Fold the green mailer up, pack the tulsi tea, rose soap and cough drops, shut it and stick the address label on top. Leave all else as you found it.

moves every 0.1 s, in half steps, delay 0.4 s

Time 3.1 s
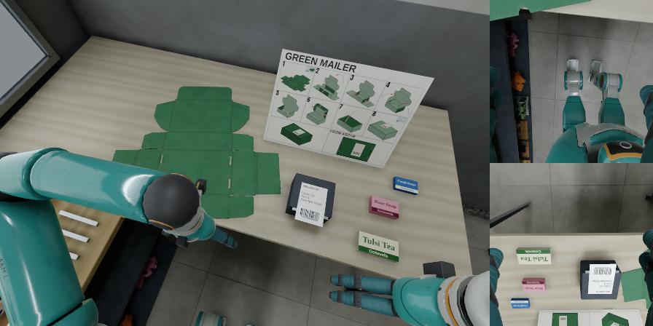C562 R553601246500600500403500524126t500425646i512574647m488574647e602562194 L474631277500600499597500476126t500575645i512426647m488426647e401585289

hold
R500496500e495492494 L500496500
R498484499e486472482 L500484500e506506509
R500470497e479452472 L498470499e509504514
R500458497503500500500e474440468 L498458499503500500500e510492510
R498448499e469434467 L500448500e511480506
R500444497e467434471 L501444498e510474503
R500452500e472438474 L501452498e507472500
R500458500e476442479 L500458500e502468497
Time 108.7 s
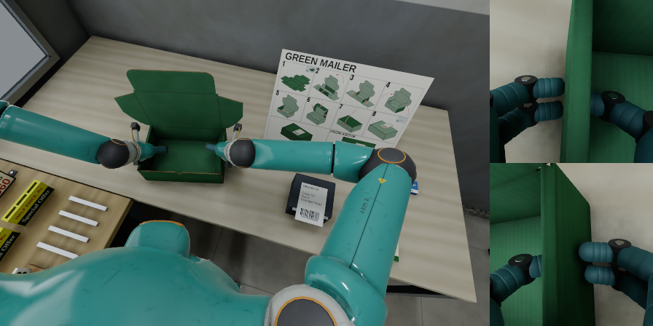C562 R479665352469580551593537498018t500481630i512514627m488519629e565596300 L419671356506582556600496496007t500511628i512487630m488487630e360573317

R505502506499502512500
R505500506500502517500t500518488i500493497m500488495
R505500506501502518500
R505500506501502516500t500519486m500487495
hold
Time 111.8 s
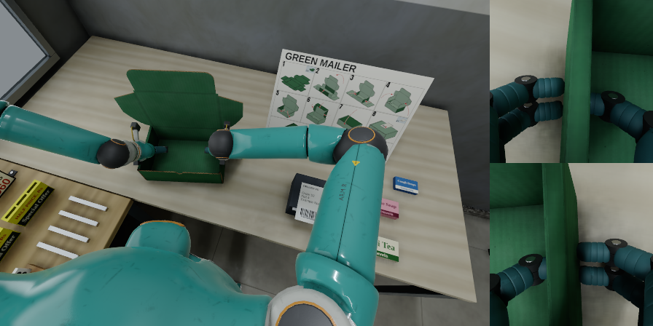C562 R480670352492590543599511497005t500490627i512512627m488513627e553592308 L420671356506582556600496496007t500511628i512487630m488487630e360573317

R499502502500500517500t500516489i500487492
hold
R498504503
R498504503499502504500
hold
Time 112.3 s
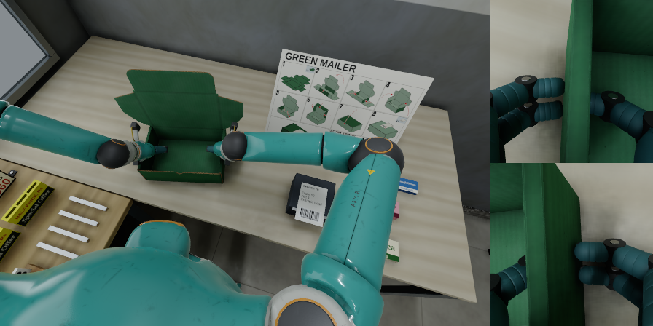C562 R480669352477587543596527497006t500489629i512511628m488513628e560594304 L419671356506582556600496496007t500511628i512487630m488487630e360573317

hold
R498510503506502492500t500514490i500490494m500489496
R499514504513504480500t500510492i500493495m500492497
R499520504515504476500t500508494i500495496m500494499e466512519
R501524506516504475500t500506496i500496497m500496500
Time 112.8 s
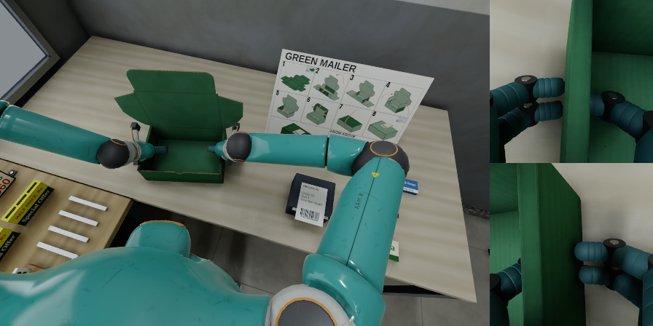C562 R480669352475586543595530497006t500489630i512511628m488514628e562594303 L420671356506582556600496496007t500511628i512487630m488487630e360573317

R502526504516506475500t500505498i500497499m500497501
R504526505515506476500t500503499m500497500
R502524504510504483500t500504498i500499501m500498500
hold
Ri500501501
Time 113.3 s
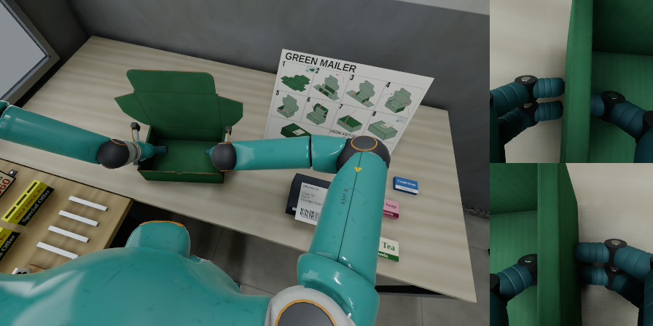C562 R480671353492583555599511498005t500489627i512511627m488512628e555595307 L419671356506582556600496496007t500511628i512487630m488487630e360573317

Rt500505498m500501500
Rt500504499i500501501
R500528503t500503499i500501501
R503530502i500502501m500501501
R503532502t500502500m500502501
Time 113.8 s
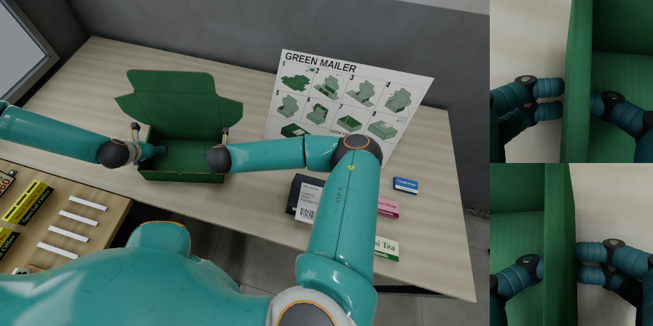C562 R481671353496582557600505499006t500488628i512511628m488511628e552596308 L420671356506583556600496496007t500511628i512487630m488487630e360573317

R503534502
R503536502
Ri500501501
hold
R503534502t500502499
R499504504500500500500 L499504504500500500500
hold
R501502508t500503499
Lt500499500
hold
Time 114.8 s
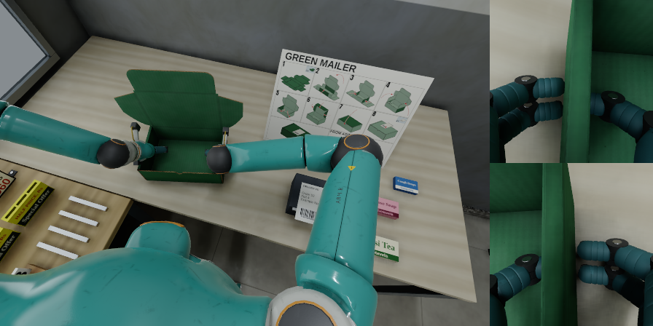C562 R481671353496583555600506499009t500487629i512513630m488513629e552596308 L419671355506583555600496496007t500511628i512487630m488487630e360573317

hold
hold
R502524497507506490500 L494524495506498505500
R505538494512508484500 L490536493513498510500
R503540492507506488500t500503499 L489538492
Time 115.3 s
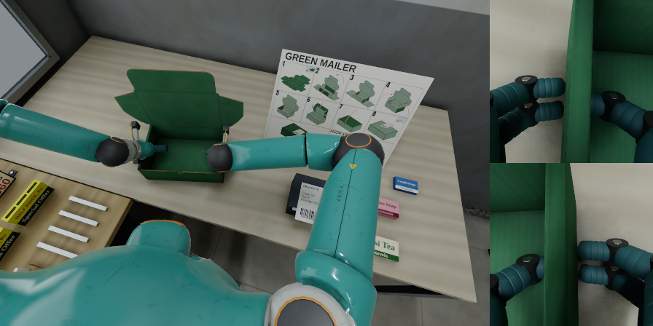C562 R481670354495583556600506499008t500487629i512513630m488513629e553596308 L420671356506583556600496496007t500512629i512488630m488487630e360573316

R502542491504506491500 L490540490
hold
L490538493
Li500501500
L489536494514498505500
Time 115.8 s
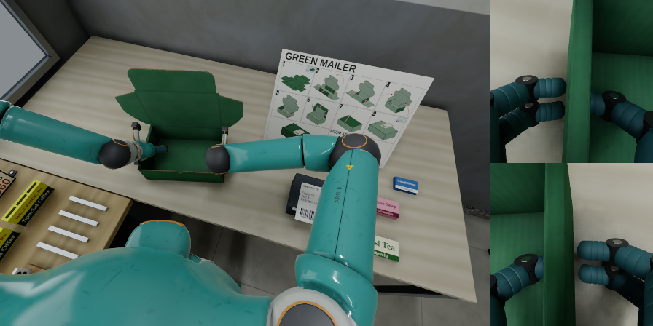C562 R482670354499582558600503498010t500486629i512513630m488513629e551596308 L419671357504582557600498496007t500512629i512488630m488488630e361574317

hold
hold
R504538495
R504540495
hold
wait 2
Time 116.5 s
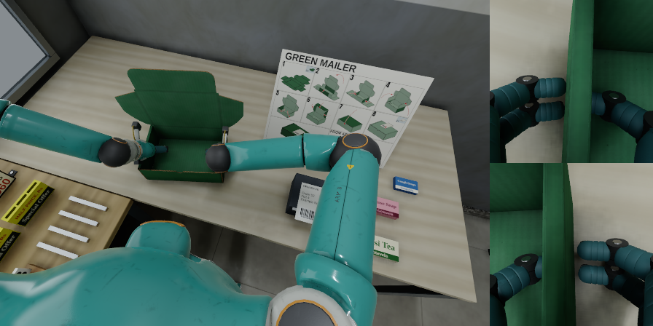C562 R482671353498583556600503498010t500486630i512513630m488513629e551596308 L419671356504583556600498496007t500512629i512488630m488488630e361573317

hold
R506542495
hold
R506544495
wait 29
R506534495
R506526495t500506497i500498499m500498500
R500522497514508488500t500507496i500497498m500497499
R494522498512512487500t500508496i500497499
R492526497511510488500
R494528498 Lm500502500
R494530498
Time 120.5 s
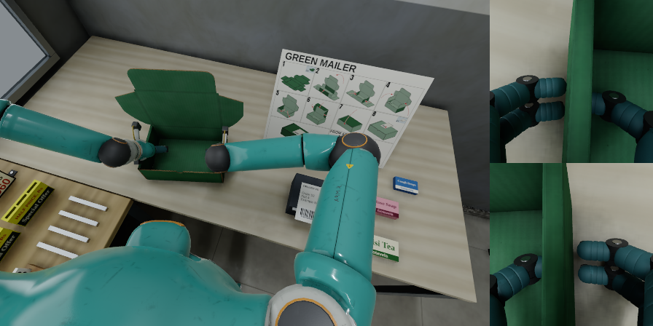C562 R482671353500582557600502498010t500485630i512512629m488512629e551596309 L419671356504583556600498496007t500512629i512488630m488488630e361573317

R494532498
Lt500498499
hold
hold
R497518498
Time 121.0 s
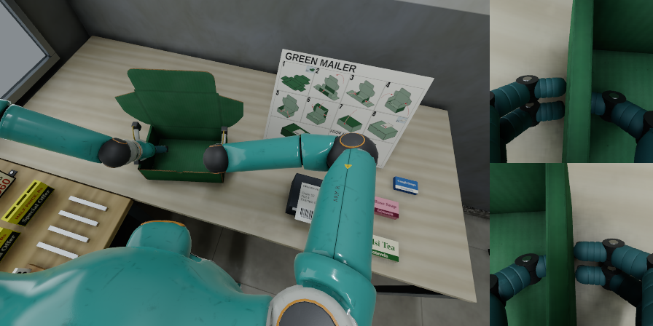C562 R482670353501582557600501497007t500486630i512510629m488510628e550597309 L419671356504583556600498496007t500512629i512488630m488488630e361573317

R497504498510508490500t500506496
R496502499
R497504500510508490500t500507496i500498500m500498500
hold
R497510500506506492500i500498499
R497516500
